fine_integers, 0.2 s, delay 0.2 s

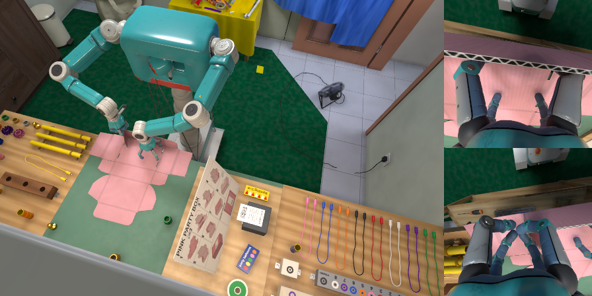R 361 -214 63, 0 -1 -100, 82 58 -1, 11, tips 0 -14 118, 5 0 113, 0 11 116, -10 0 116. L 416 -33 15, 0 0 -100, -81 59 0, 98, tips 0 55 123, 56 0 123, 0 -56 123, -56 0 123. Base. Camera 933 481 1253, -45 -11 -88, -25 97 1
36103,-21378,6348,14387,27858,-149,1089,0,-1364,11755,517,0,11345,0,1065,11636,-1009,0,11586,41604,-3349,1491,-14265,27961,-58,9800,0,5539,12313,5644,0,12334,0,-5601,12347,-5644,0,12342,0,0,0

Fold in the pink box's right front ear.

35836,-19495,6108,14086,28097,-82,2803,0,-2051,12348,2150,0,12390,0,2020,12347,-1923,0,12300,41569,-3272,417,-14296,28051,-21,9821,0,5670,12304,5704,0,12383,0,-5464,12388,-5200,0,12492,-22,0,-1
